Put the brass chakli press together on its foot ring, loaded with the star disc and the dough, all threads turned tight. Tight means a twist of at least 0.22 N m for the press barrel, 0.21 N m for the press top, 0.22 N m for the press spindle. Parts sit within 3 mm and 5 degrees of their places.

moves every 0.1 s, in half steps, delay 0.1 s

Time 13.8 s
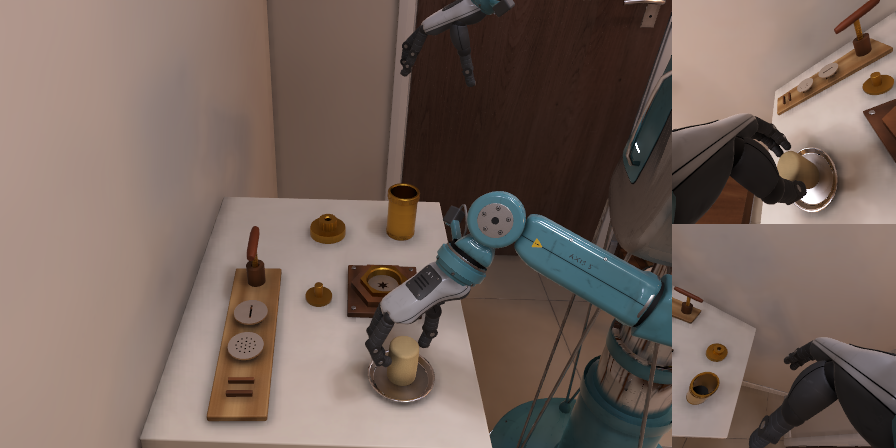C535 R544588494500600500410500543096t515488623i521606624m504606625e610554541 L523645386501600500591500541045t515483624i524423625m506423625e608607359

Lt500496500i500501500m500501500
hold
Lt500496500i500502500m500502500
Lt500496499i500503500m500503500
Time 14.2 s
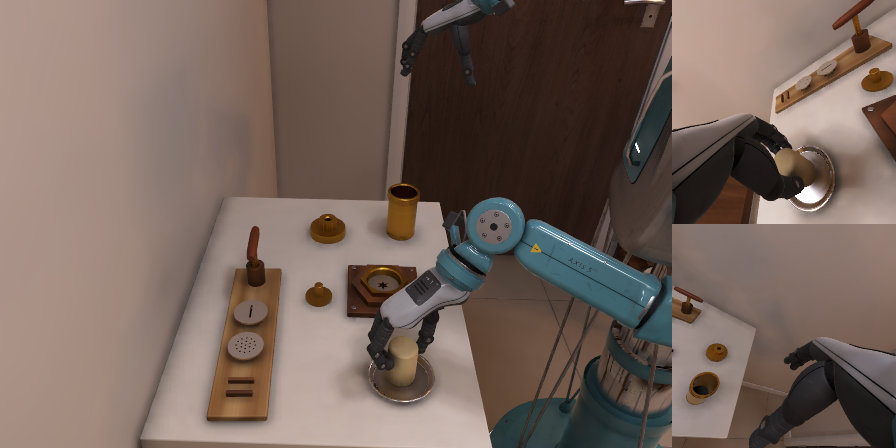C535 R544588494500600500410500543096t515488623i521606624m504606625e610554541 L523647386500600500591500541036t515478625i524427625m506427625e609607359

Lt500495499
Lm500503499
L498492504500504500500
L499474513500514500500
L497462533499524502500
L495460565500526500500e470500505
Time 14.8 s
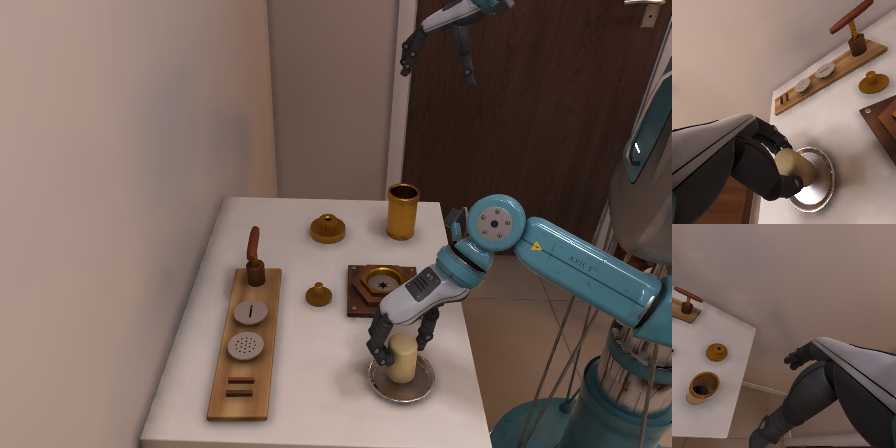C535 R544588494500600500410500543096t515488623i521606624m504606625e610554541 L523645387500600500593500537035t515478624i524428626m506428625e608607359

L492466588500526500500e458504524
L491470598500526500500
L492478600500528500500
L491480602502528501500e449502535
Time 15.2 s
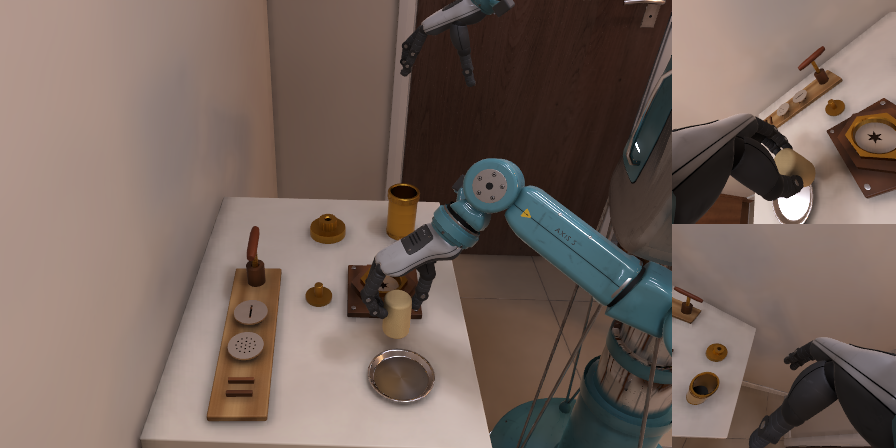C535 R544589494500600500410500543096t515488623i521606624m504606625e610553541 L522637403500600500598500519034t515477624i524428626m506428625e601608363

L492488598501526498500e442496526
L491496591501526498500e449494531
L492504577502524501500i499503500e470496531
L496514552502518501500e485500520
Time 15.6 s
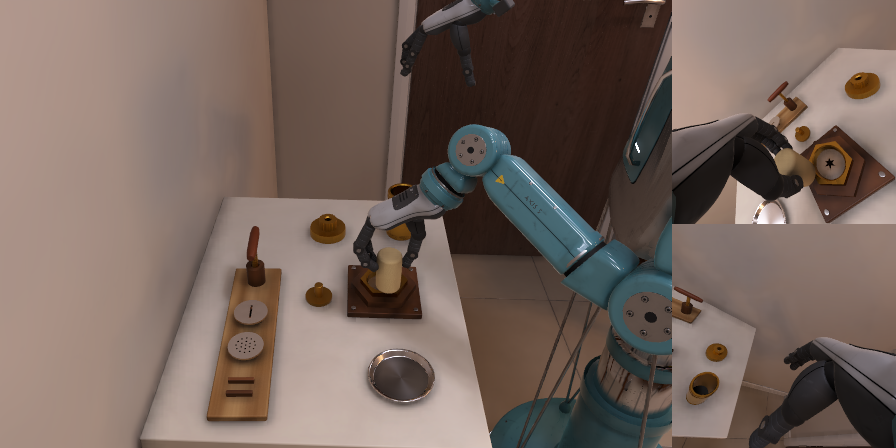C535 R544588494500600500410500543096t515488623i521606624m504606625e610553541 L520635424500600499600500499034t515477624i524428626m506428625e590607370

L500516526500510500500
L499508508
L499502502502502501500
hold
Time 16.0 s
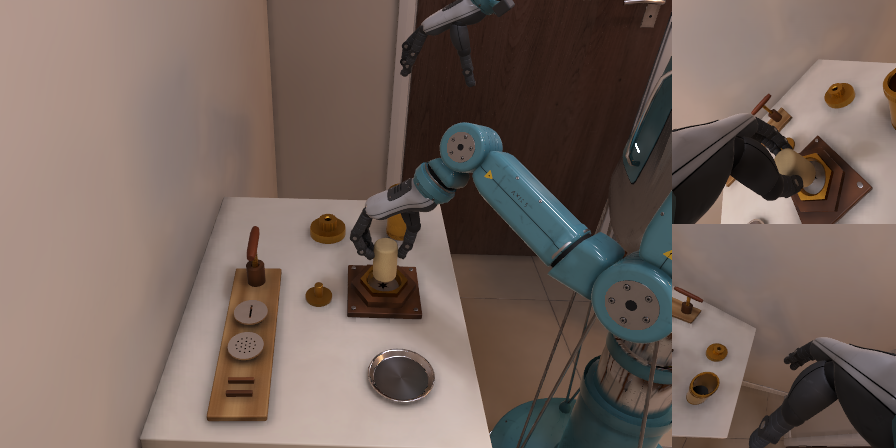C535 R544588494500600500410500543096t515488623i521606624m504606625e609554541 L520637431500600499600500491033t515477624i524429626m506428625e588607373

hold
L500504500
L500512500
L500520500
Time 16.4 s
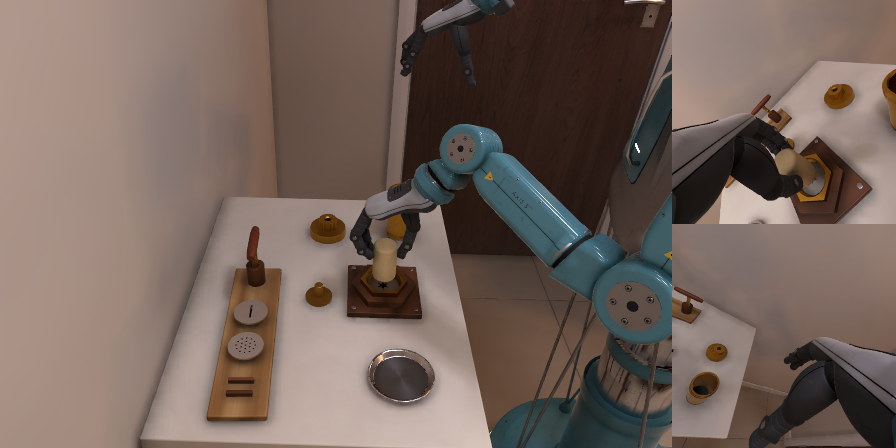C535 R544588494500600500410500543096t515488623i521606624m504606625e609554541 L520638431500600500600500490033t515477624i524429626m506428625e588608373

L500524500m500502500
L500520500t500499500i500501500m500501500
L500514500t500501500i500499500m500499500
Lt500502500i500498500m500498500
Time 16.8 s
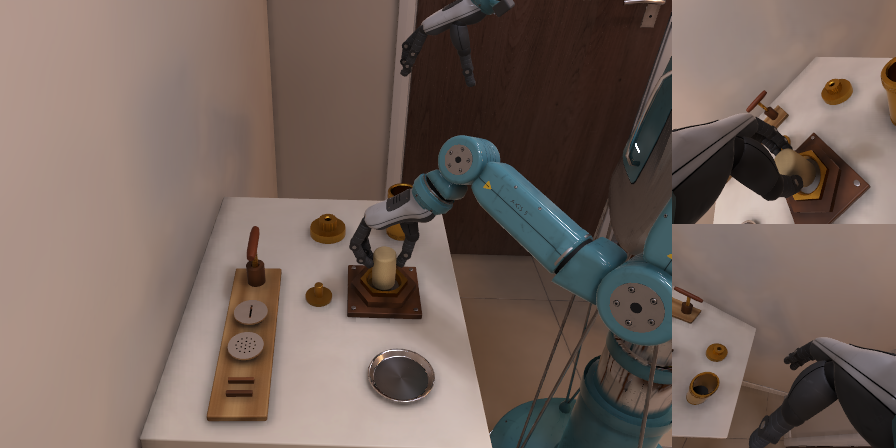C535 R544588494500600500410500543096t515488623i521606624m504606625e610554541 L519642431500600500600500490033t515477624i524429626m506429625e590608372

Lt500502500i500497500m500497500
Lt500503500i500497500m500497500
Lt500505500i500493500m500494500
Lt500506500
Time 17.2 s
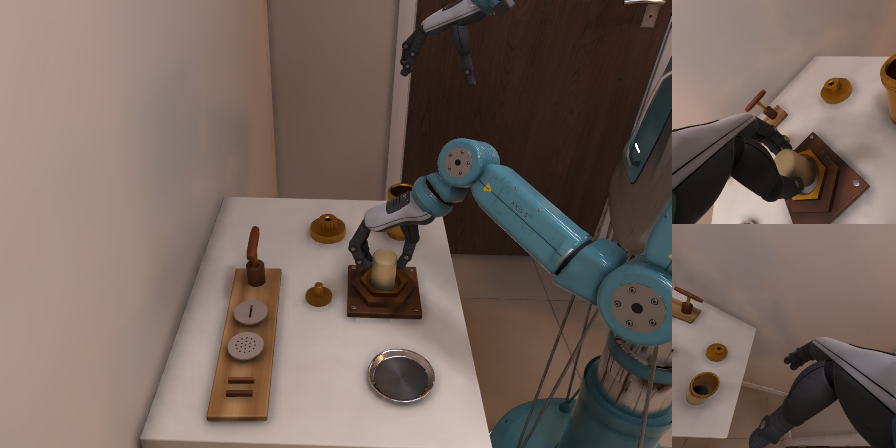C535 R544588494500600500410500543096t515488623i521606624m504606625e610554541 L519643431500600500600500490038t515479624i524426626m506426625e590608372

Lm500496500
Lt500503500
hold
L500488500
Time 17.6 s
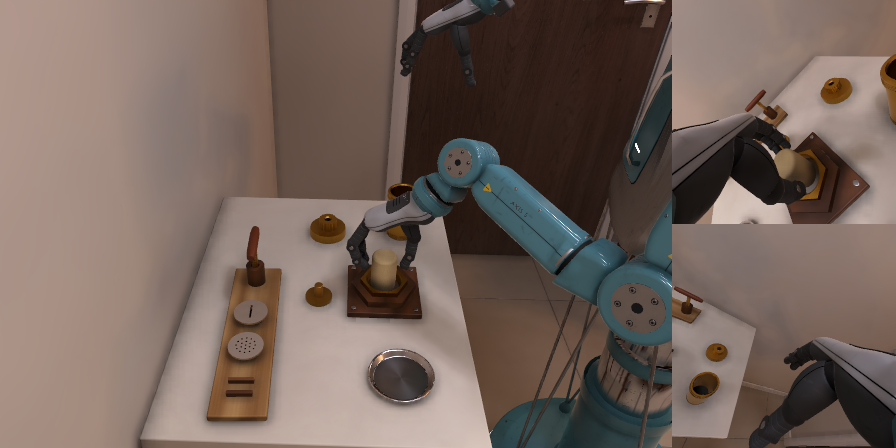C535 R544588494500600500410500543096t515488623i521606624m504606625e610554541 L520643431500600500600500490049t515485624i524420626m506421625e590608372

L500466500
L505450519e474494507
L513446553500502500500e448486518
L519452581t501506500i500495499m500495500e433480533
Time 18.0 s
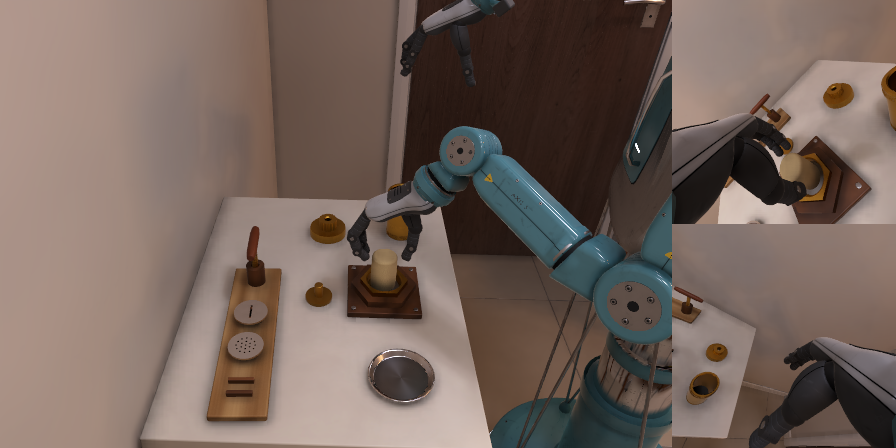C535 R544588494500600500410500543096t515488623i521606624m504606625e609554541 L520637432500600500600500490050t515486624i524420626m506420625e588607373

L524466596t501508500i500492499m500492500e431474548
L526476601i500493500e446476564
L525484603501502498500t500504500e471482581
L525490603e494484588
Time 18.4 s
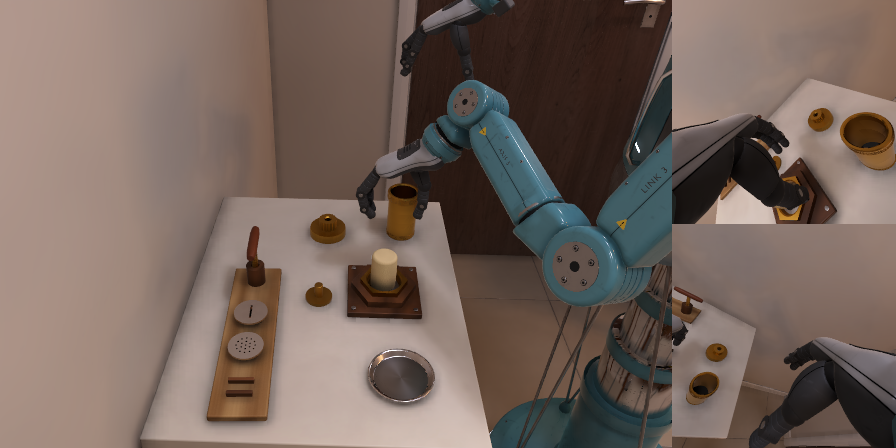C535 R544588494500600500410500543096t515488623i521606624m504606625e610553541 L525629451499600500599501489063t515492624i524413625m507414625e575603382

L524496600500502500500e503482588
L520506584
L514516555e502490542
L508516529e495492517
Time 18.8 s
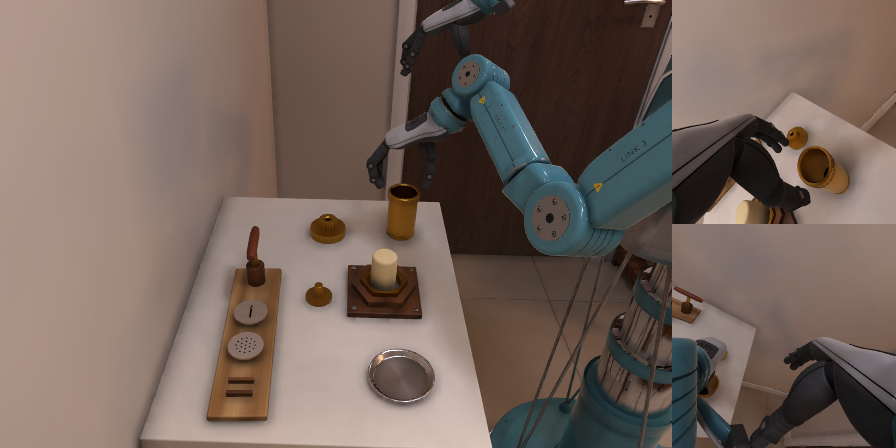C535 R544588494500600500410500543096t511489623i521606624m504606625e610553541 L530629471500600499599500488066t515494624i524412626m507413625e574599400

Rt505499500 L502508512
Rt501500500 L501502503
hold
hold
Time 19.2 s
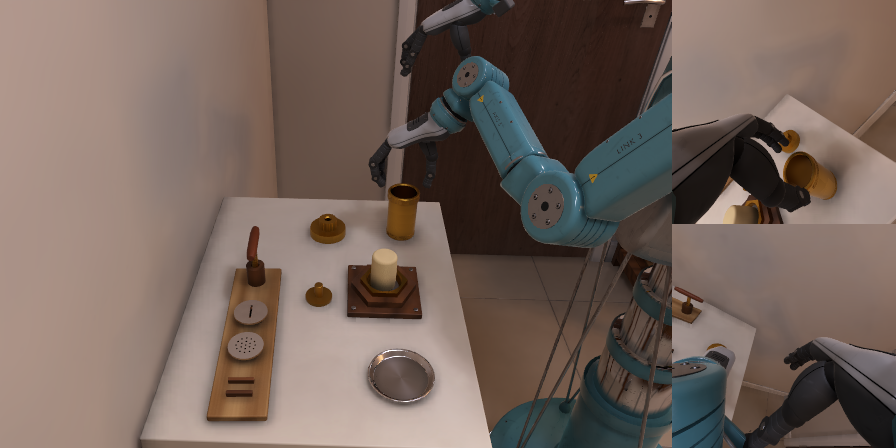C535 R544588494500600500410500543096t516488623i521606624m504606625e610553541 L531631475500600500599500488066t515494624i524412626m507413625e574598402

L501512498
L501524498
L500538500
L500542500t500496500i500501500m500503500
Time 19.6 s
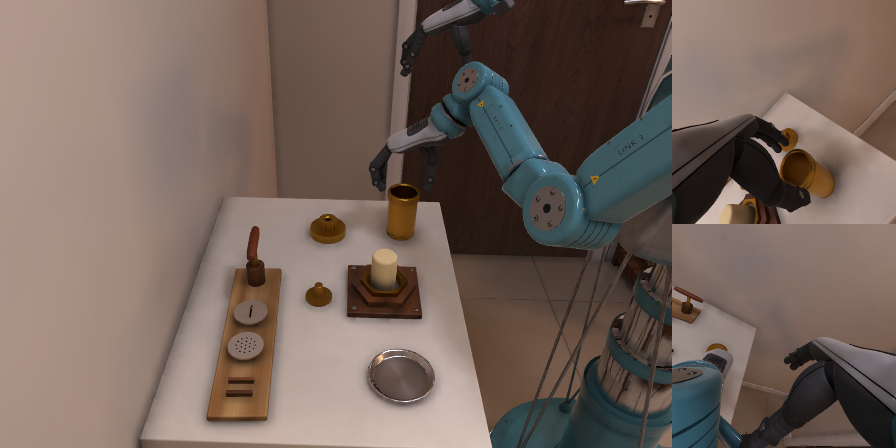C535 R544588494500600500410500543096t515488623i521606624m504606625e610553541 L531634475500600500599500488066t515494624i524412626m507413625e575599402

L500538500t500491500i500507500m500508500
L500528500t500487500i500511500m500512500
L502516501t500489500i500511500m500511500
Lt500503500i500505500m500505500
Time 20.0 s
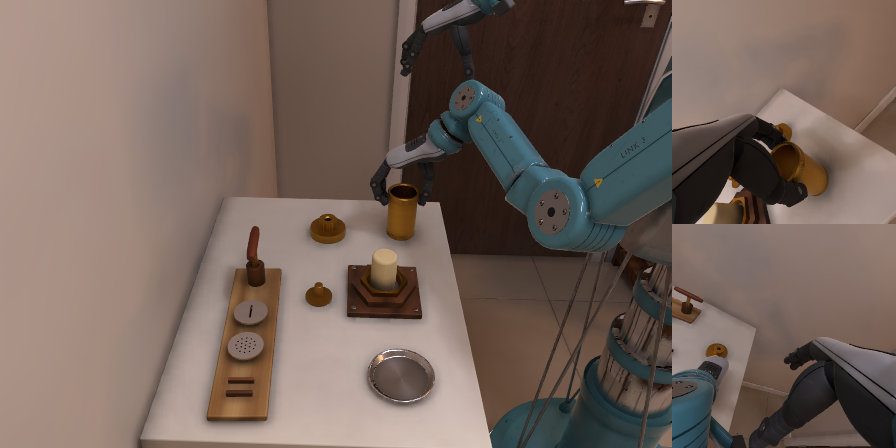C535 R544588494500600500410500543096t515488623i521606624m504606625e610553541 L531641475500600500599500488050t515486625i524420626m506421625e576600401

L500504500t500498500m500502500
Lt501486498i499506499m500506498
Lt502474495i499510498m500509497
Lt502472494i499511498m500511497
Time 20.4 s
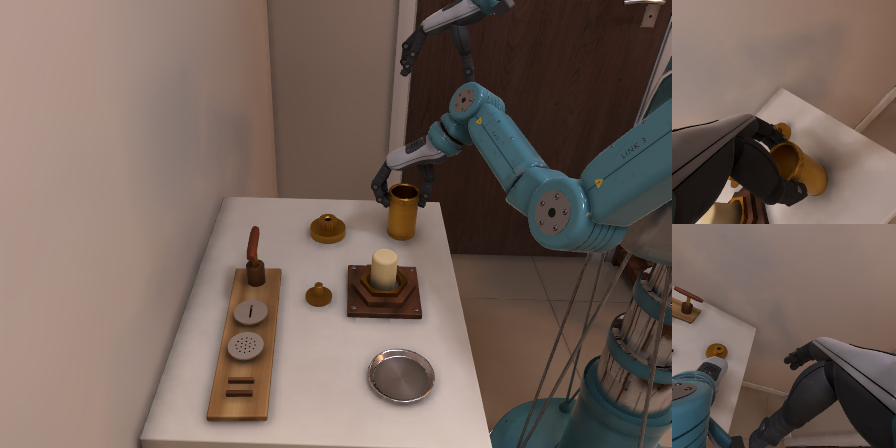C535 R544588494500600500410500543096t515488623i521606624m504606625e610553541 L531642475500600500599500488048t515486624i524423626m506423625e576600401

Lt502472494i499513498m499513497
Li499514498
Lm500514497
L498488495500494500500
L496464490500482500500e483492504
L492438473500472500500e473488498
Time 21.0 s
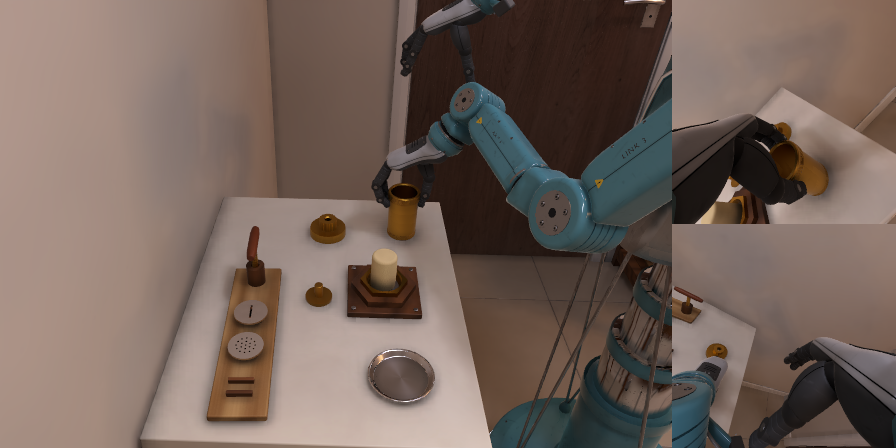C535 R544588494500600500410500543096t515488623i521606624m504606625e610553541 L531641474500600500599500490046t516485624i524423626m506423625e576600401

L485420446500468500500e474492485
L482418423500468500500e481498473
L479424409500468500500e484500465
L475434403500468500500e484500461
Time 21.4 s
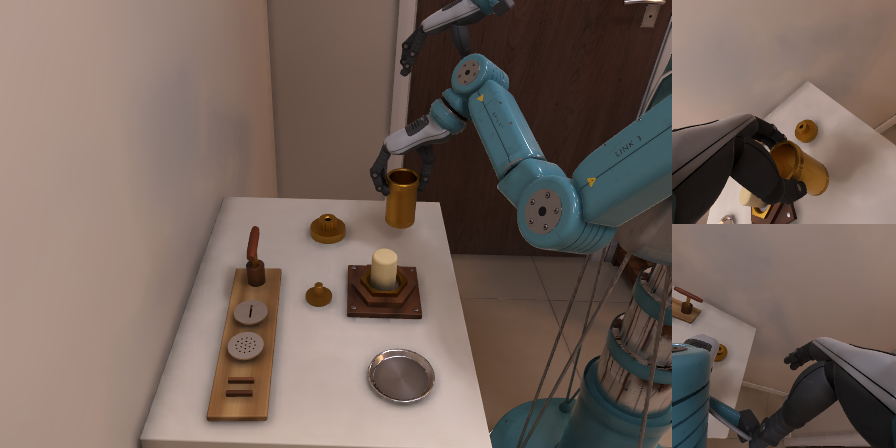C535 R544588494500600500410500543096t515487623i521606624m504606625e610554541 L528627464500600500599500511046t516485624i525423626m507423625e572598398

L473442401500468500500e514514477
L473458396498468499500e550526499
L476476393498466499500e559528503
L480498410498470499500e543518496
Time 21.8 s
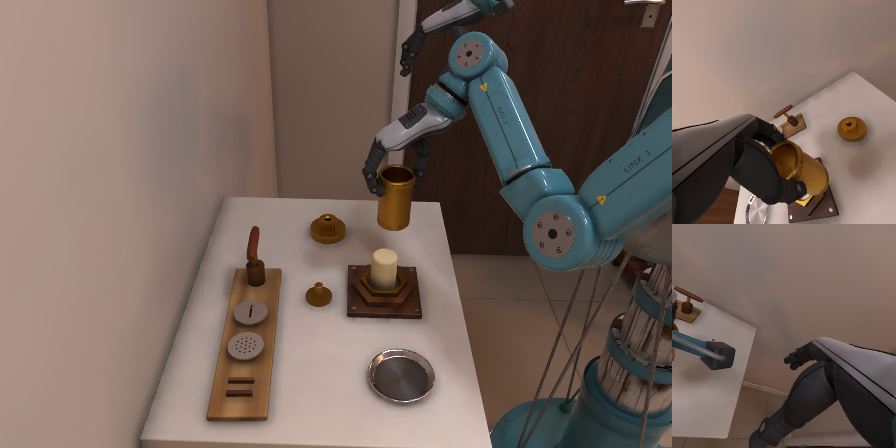C535 R544589494500600500410500543096t515487623i521606624m504606625e610554541 L523615444500600501595500533046t516485624i525423626m507423625e575601394

L487520443497478501500
L492526473497486501500
hold
hold
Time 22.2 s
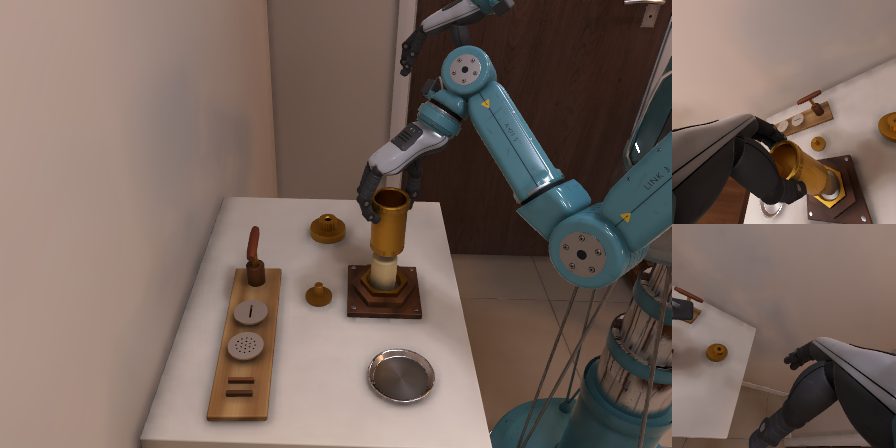C535 R544588494500600500410500543096t515487623i521606624m504606625e610553541 L520618431500600500588500548046t515485624i525423626m507423625e581604392

L500498500
hold
L500500500
L501510498
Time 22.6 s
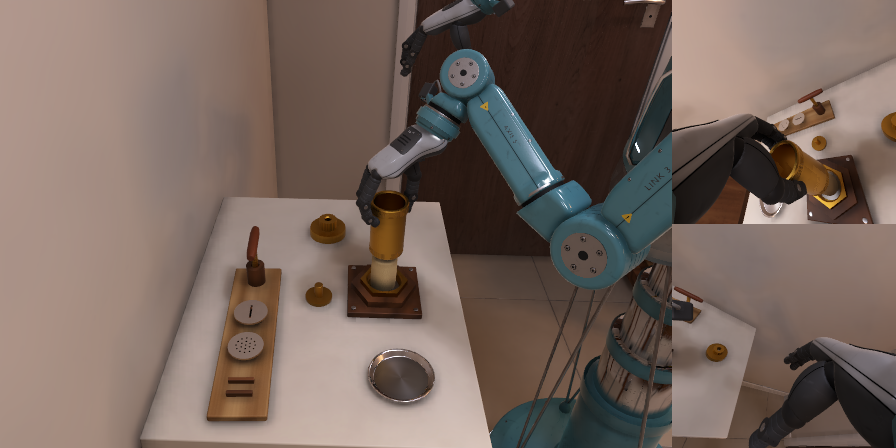C535 R544588494500600500410500543096t515487623i521606624m504606625e610553541 L520618431500600500587500549046t515485624i525423626m507423625e581604392

L502522496
L502538496
L501546498
L502552501
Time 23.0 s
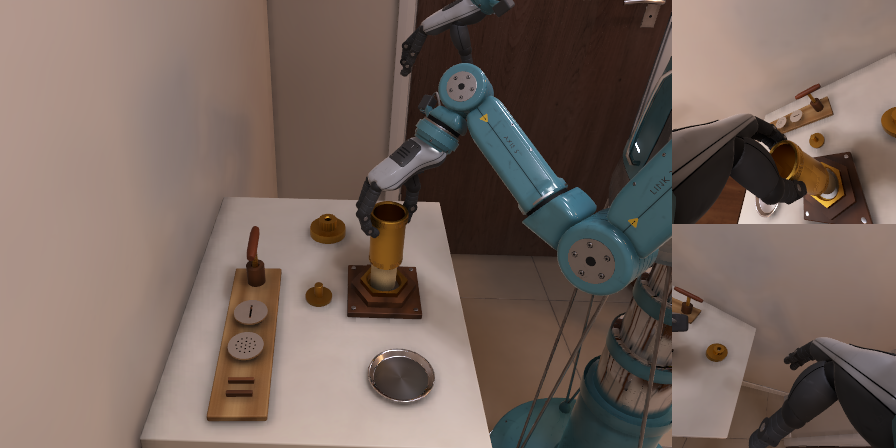C535 R544588494500600500410500543096t515487623i521606624m504606625e610553541 L520625430500600500587500548046t515485624i525423626m507423625e583605390

L500550500
L500542500
L500528500
L502512501
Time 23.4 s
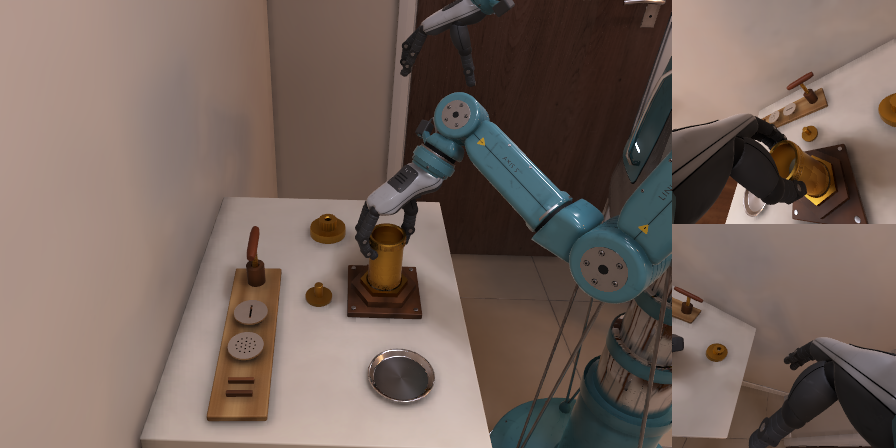C535 R544588494500600500410500543096t515487623i521606624m504606625e610553541 L520634430500600500587500548046t515485624i525423626m507423625e587606389

L502502501
hold
hold
L501502498
hold
L501504498
hold
L500498500500500500500
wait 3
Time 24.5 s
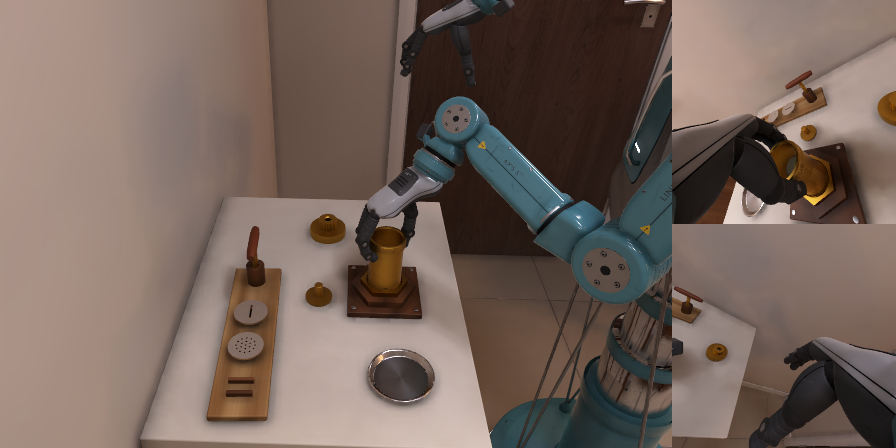C535 R544588494500600500410500543096t515487623i521606624m504606625e610553541 L520635431499600500588501548046t516485624i525424626m507424625e588607388

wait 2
L500500500501526498500
L497500501501558498500e484500429
L497502501501588498500
L498502499501608498500
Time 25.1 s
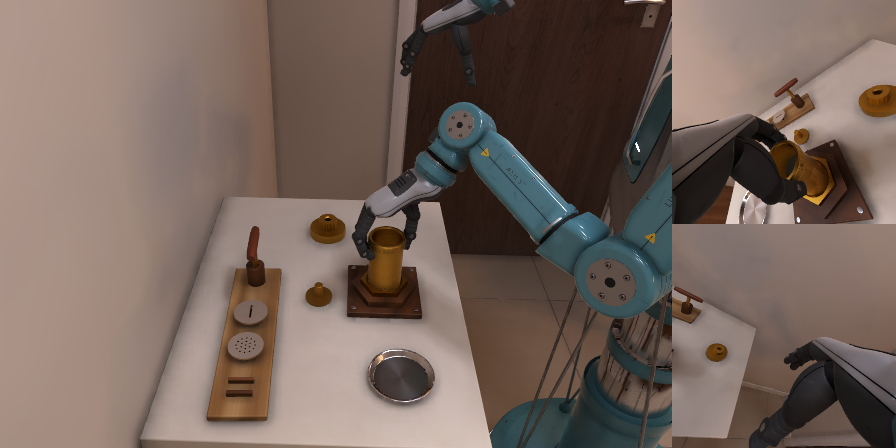C535 R544588494500600500410500543096t515487623i521606624m504606625e610553541 L519635431500600500597500523046t516485624i524424626m507424625e586607382

L500502500500620500500
L499502502500624500500
L499502502501624498500
L500502500502622496500
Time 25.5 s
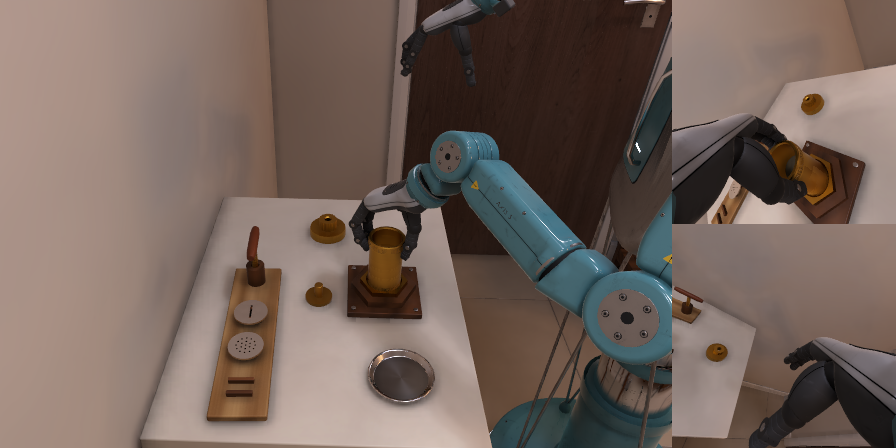C535 R544588494500600500410500543096t515487623i521606624m504606625e610553541 L519635431499600499582500442046t516485624i524424626m507424625e578601358

L500502500502618496500
L500502500501616498500
L500502500501618498500
L498502499499620497500
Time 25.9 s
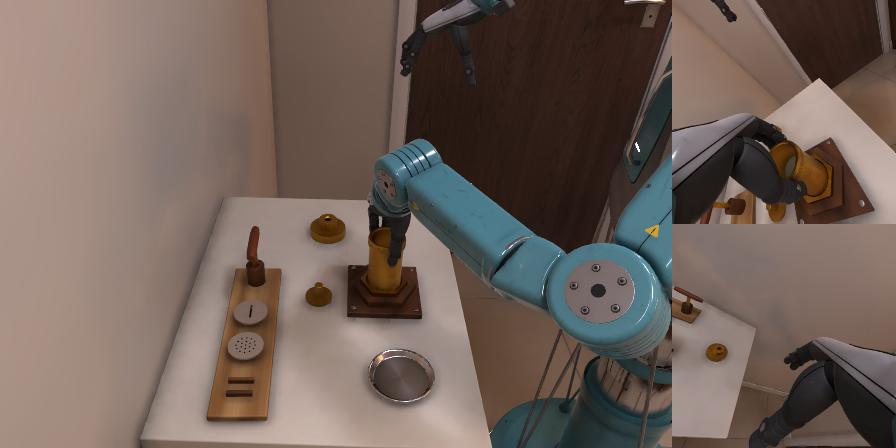C535 R544588494500600500410500543096t515487623i521606624m504606625e610553541 L520635431499600500511500401046t516485624i524423626m507424625e562587348

L499502502499622497500
L499500502500624500500
L500500500500624500500
L500502500498624499500
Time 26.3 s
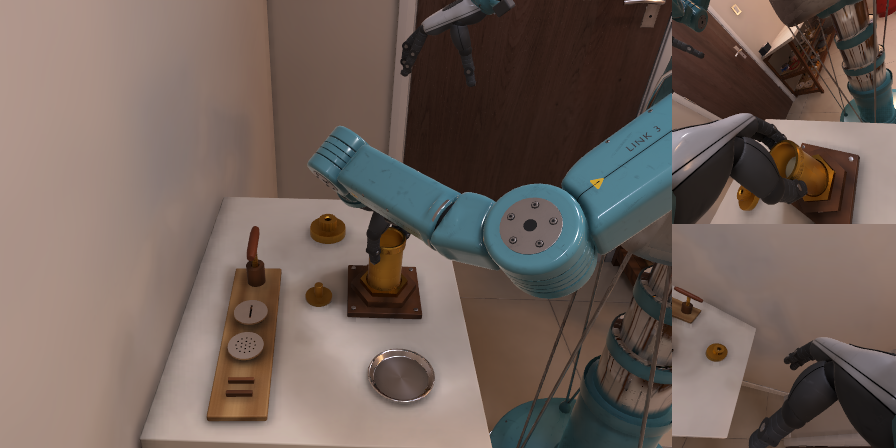C535 R544588494500600500410500543096t515487623i521606624m504606625e610553541 L520636431500600501431500428046t516485624i524423626m507424625e549581362

L500500500497622501500
L500500500497622501500
L500500500497624501500e485460595
L499502502497620501500t500478496i498511498m500511497e485454574
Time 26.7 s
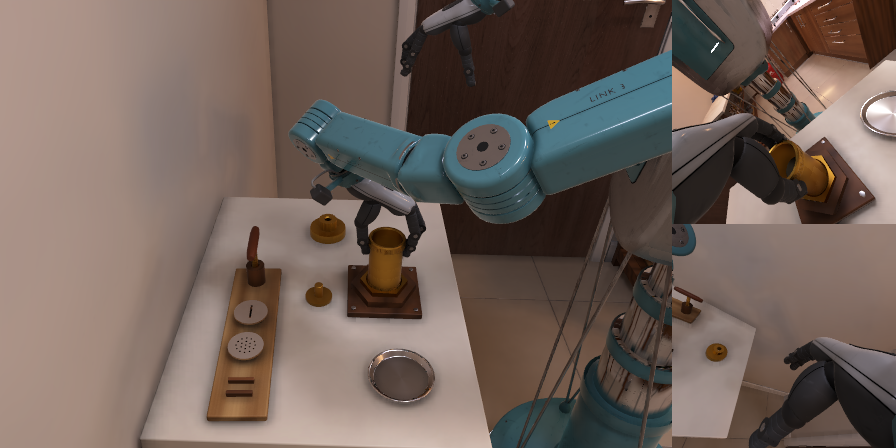C535 R544588494500600500410500543096t515487623i521606624m504606625e610553541 L520636431501600501400501506046t516485624i524424626m507424625e542574385

L499502502499596502500t500491499i499504499m500504499e486458546
L498500499499566502500t500501500i500499500m500499500
L498502499499526502500m500499500
L498502499499488502500t500502500i500499500m500499500
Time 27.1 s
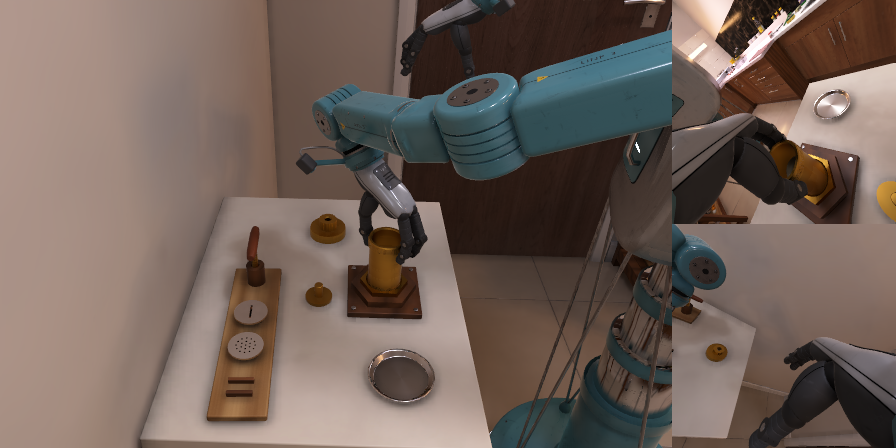C535 R544588494500600500410500543096t515487623i521606624m504606625e610553541 L520636431500600500422500562049t517486624i524422626m506422625e540566395

L498502499500440500500t500502500i500498500m500498500
L500502500500402500500t500505500i500495500m500496500e495508455
L499500502500382500500t499503500m500495500
L500500500500378500500m500497500
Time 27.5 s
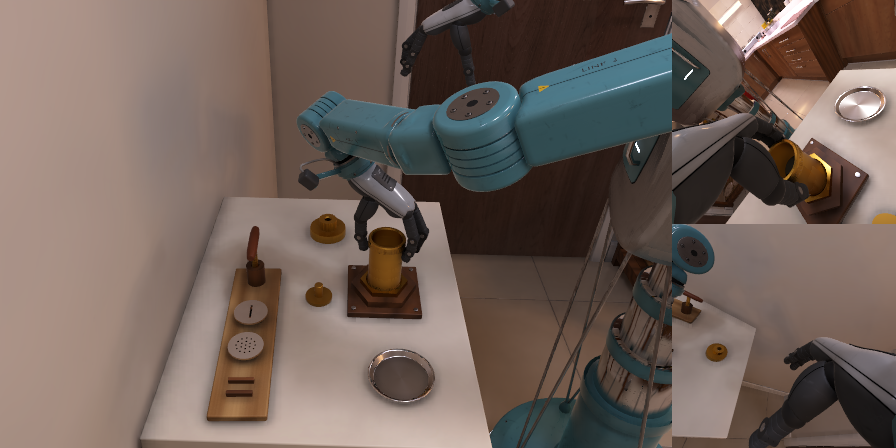C535 R544588494500600500410500543096t515487623i521606624m504606625e610553541 L520636431500600500402500518056t516490624i524418626m507419625e539567391

L501500498500378500500t499499500i499500500m500499500
L501500498502376501500
L500498500502376501500
L500498500502378501500
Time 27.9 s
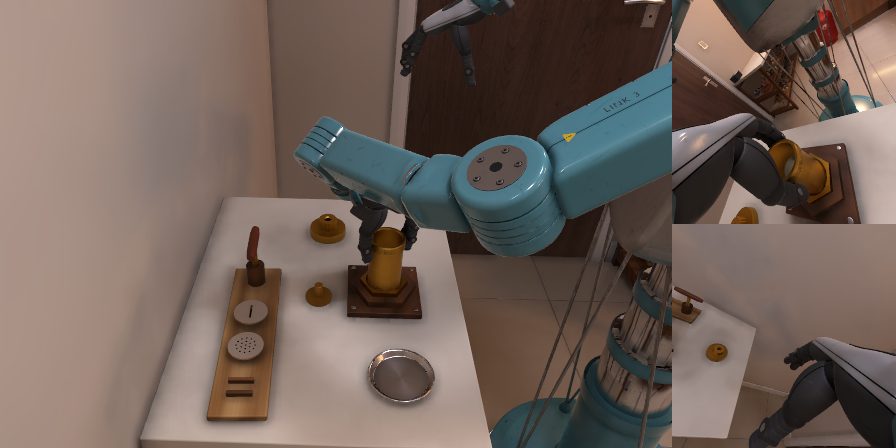C535 R544588494500600500410500543096t515487623i521606624m504606625e610553541 L520636431499600499423499436057t515490624i524417626m507417625e542572369

L500500500502384501500
L502500501503392499500
L503498503503396499500e548520440
L505498504502398501500e567556467
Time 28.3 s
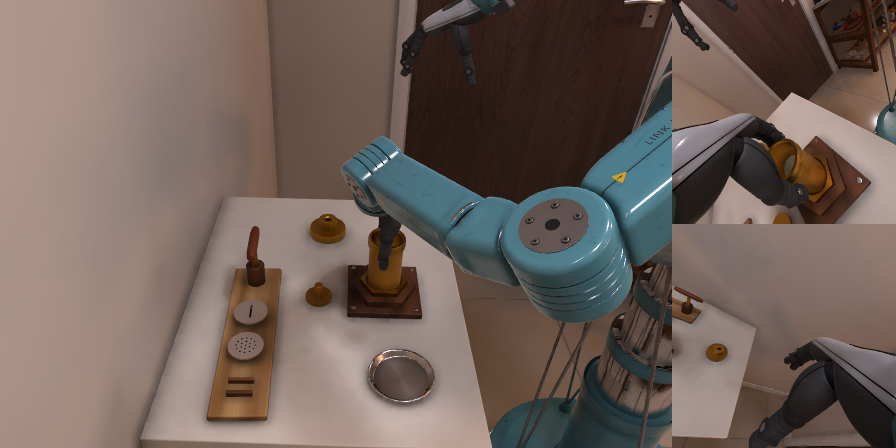C535 R544588494500600500410500543096t515487623i521606624m504606625e610553541 L519636431500600499494499400057t515489624i523417626m507417625e549574349

L502500501502394501500e579578491
L500500500502388501500
L498500499499382502500
L497500501499378502500
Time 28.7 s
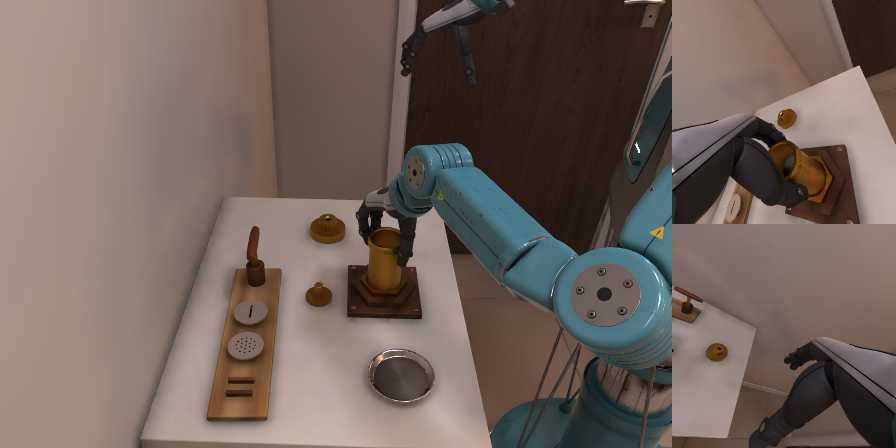C535 R544588494500600500410500543096t515487623i521606624m504606625e610554541 L520636431501600500565500424057t515489624i523417626m507417625e563587345

L499500502499376502500
L502500501499376502500
L503500499498376499500
L502500501498376499500e516520632
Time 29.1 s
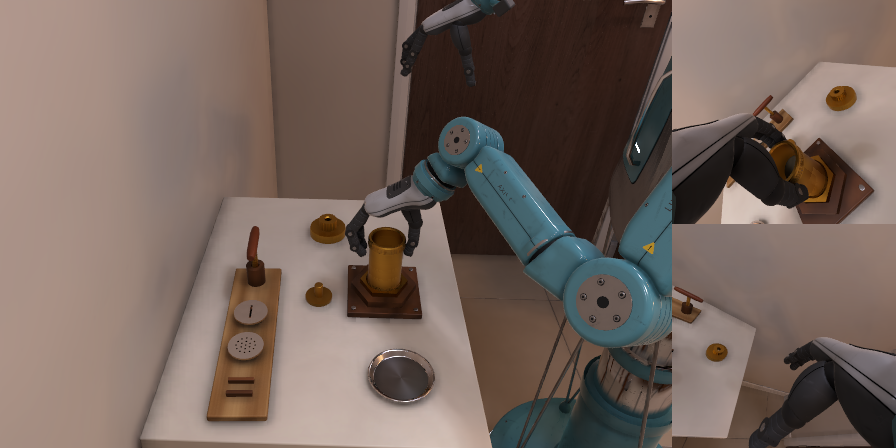C535 R544588494500600500410500543096t515487623i521606624m504606625e610553541 L519636431500600501600500502057t515489624i523417626m507417625e575601363

L501500503498378499500
L501498503497386501500
L500496504498394499500m500501500e524484642
L503498503498416499500i500506500m500507500e536478629
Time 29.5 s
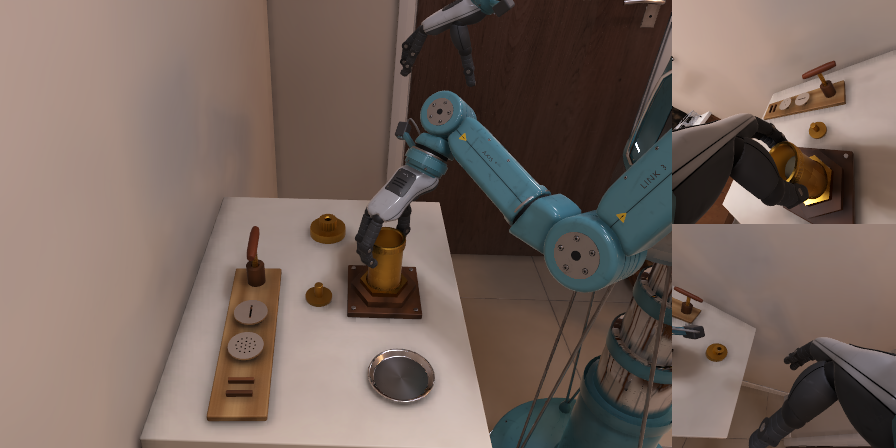C535 R544588494500600500410500543096t515487623i521606624m504606625e610553541 L519636430499600501565500576058t515490624i523417626m507417625e578604389

L507502503497454497500i500503500m500504500
Lt500491499i500503499m500503499
Lt501481498i500506499m500506498
Lt502472495i499512498m499512497
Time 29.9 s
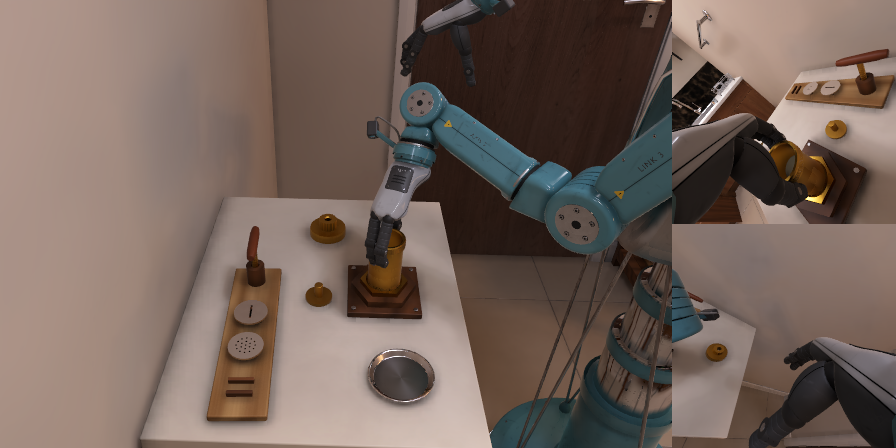C535 R544588494500600500410500543096t515487623i521606624m504606625e610553541 L520636431500600500540500592050t515486624i523421625m507421625e583600406

Lt502474495
L500500500t502474494i499513498m500514497
L500500500500508500500
L500500500500532500500e495514459
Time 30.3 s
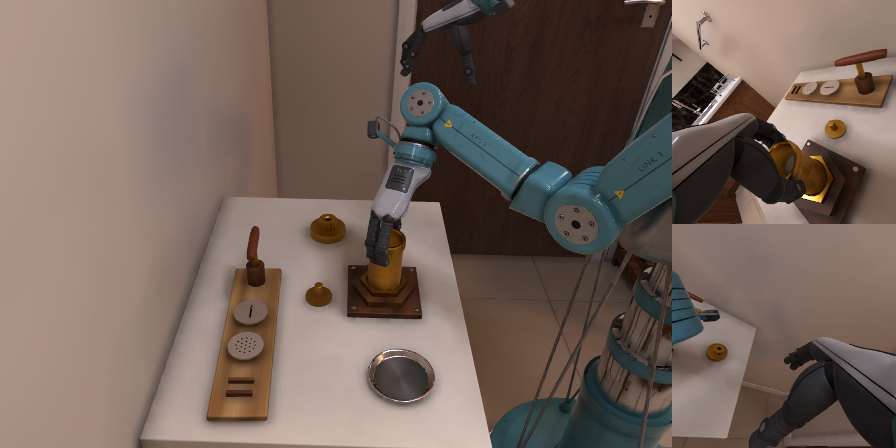C535 R544588494500600500410500543096t515487623i521606624m504606625e610553541 L520636431500600500540500592046t516484624i524422625m506422625e583600406

L498500499502562501500t501474494e487522419
L498500499502592501500
L500500500500612500500e499520376
L500502500500622500500
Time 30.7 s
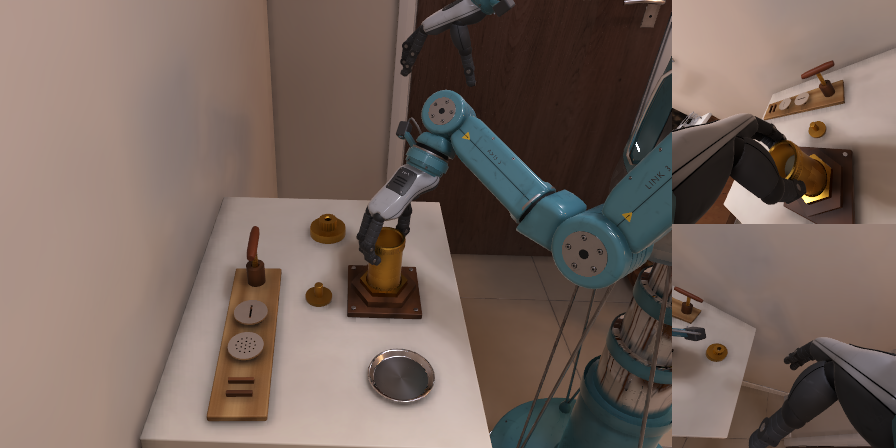C535 R544588494500600500410500543096t515487623i521606624m504606625e610553541 L520636431500600500579500561046t515484624i524423625m506422625e582604392

L500502500500624500500
L500500500500624500500
L500500500500624500500
L500500500501624498500
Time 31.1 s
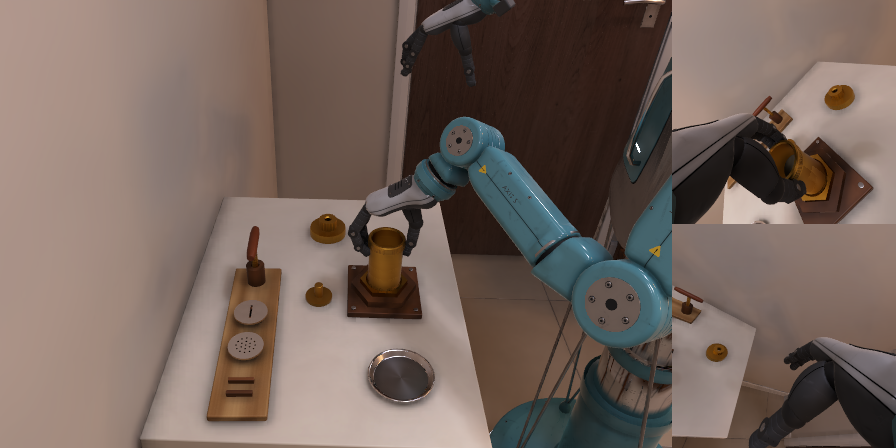C535 R544588494500600500410500543096t515487623i521606624m504606625e610553541 L520636431500600499598500479046t515484624i524423625m506422625e579603366

L500500500501622498500
L500500500503616499500
L500500500503612499500
L499500502501612498500
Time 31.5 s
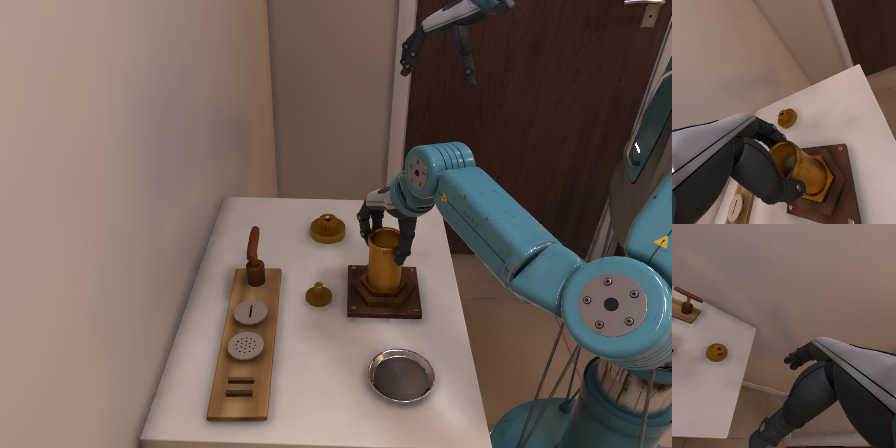C535 R544588494500600500410500543096t515487623i521606624m504606625e610553541 L520636431499600499548500412046t515484624i524423625m506422625e566590347

L500500500501612498500e428446523
L498500499501614498500
L498500499501618498500
L499500502500622500500
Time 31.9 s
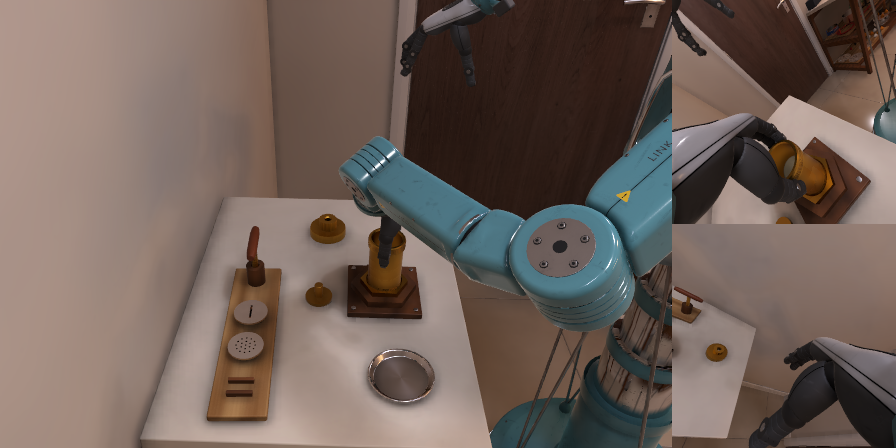C535 R544588494500600500410500543096t515487623i521606624m504606625e610553541 L520636431500600500470500405046t516484624i524423625m506422625e553580350

L499500502500624500500
L499500502500624500500
L499500502498624499500
L499500502497622501500
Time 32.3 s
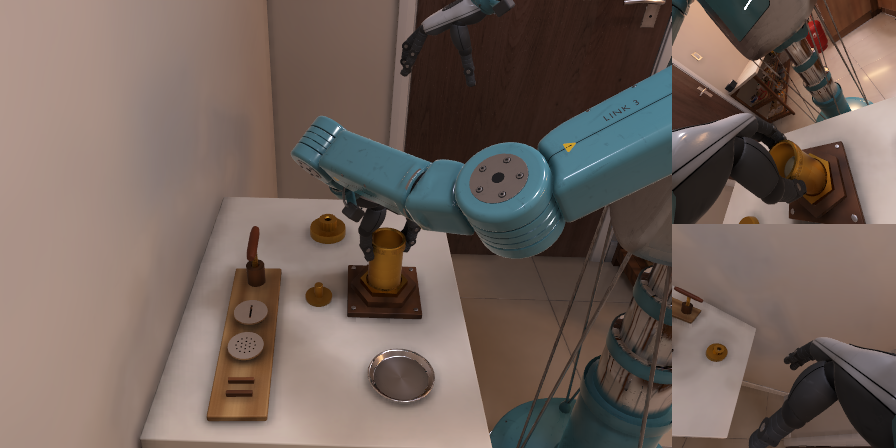C535 R544588494500600500410500543096t515487623i521606624m504606625e610553541 L520636431500600501408500462046t516484624i524423625m506422625e543576372

L500500500497622501500
L501500503499624502500e494468579
L499498502497622501500t501478495i498511498m500511497e490460556
L499498502497600501500t500490499i499505500m500505499e488462534
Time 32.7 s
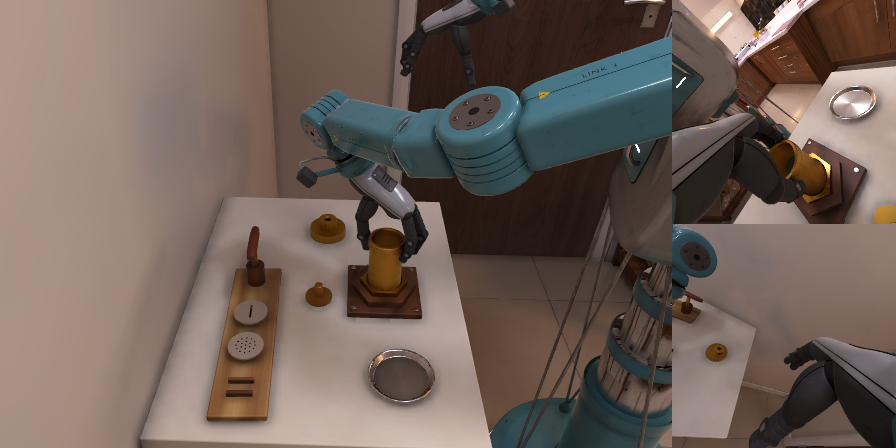C535 R544588494500600500410500543096t515487623i521606624m504606625e610553541 L520636431500600501411500546046t516484624i524423625m506422625e541569392

L500500500497570501500t500501500i500499500m500499500
L500500500500528500500t500501500e496486505
L500500500500492500500t500502500i500499500m500499500
L500500500500446500500t500501500i500498500m500498500
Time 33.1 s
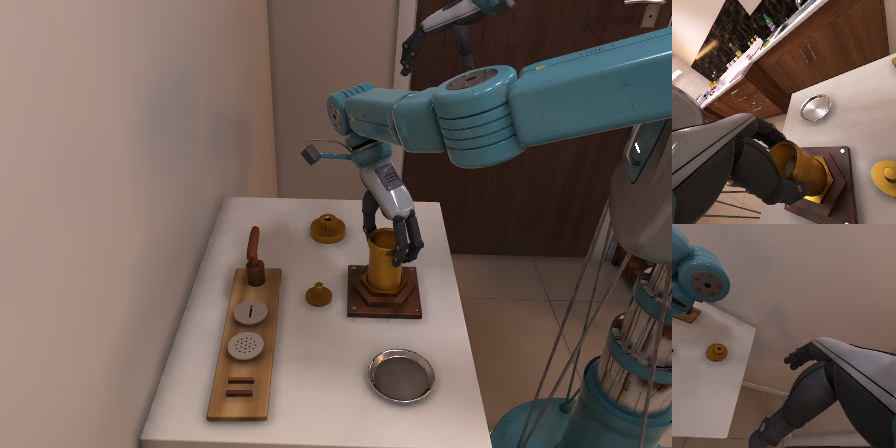C535 R544588494500600500410500543096t515487623i521606624m504606625e609553541 L520636431500600500436500577050t516486624i524421625m506420625e539564397

L500500500500406500500t500504500i500496500m500496500
L500500500500384500500t500504500i500495500m500496500
L501502498500378500500t500503500i500498500m500498500e495514422
L501502498500378500500t500501500
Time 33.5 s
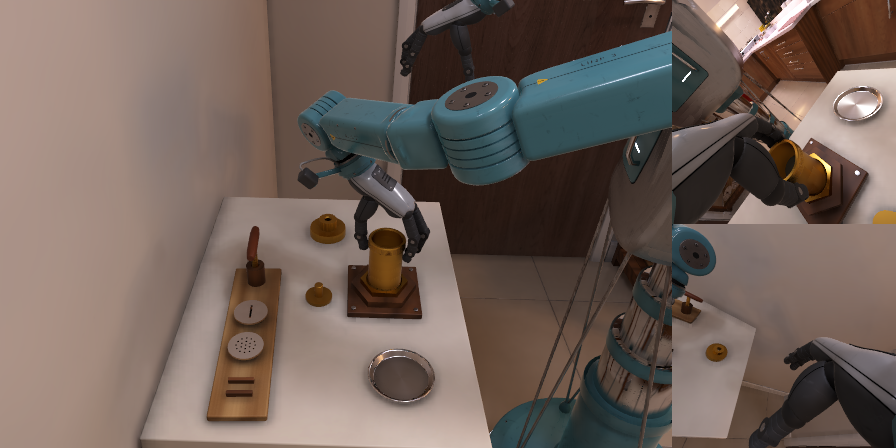C535 R544588494500600500410500543096t515487623i521606624m504606625e610554541 L520636431500600500402500520058t516489624i524416625m506417625e539566392

L500500500502380501500
L500500500502380501500
L500498500502378501500
L500500500503380499500
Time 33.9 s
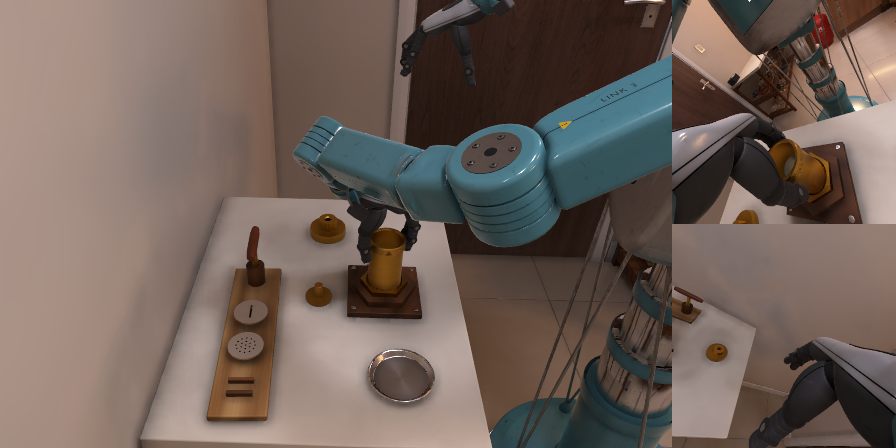C535 R544588494500600500410500543096t515487623i521606624m504606625e610553541 L519636431499600499421499438058t516490624i524417625m506417625e540569370

L502500501502384501500
L503500499502390501500
L504498502502400501500e537504435
L505498504503406499500e550534458
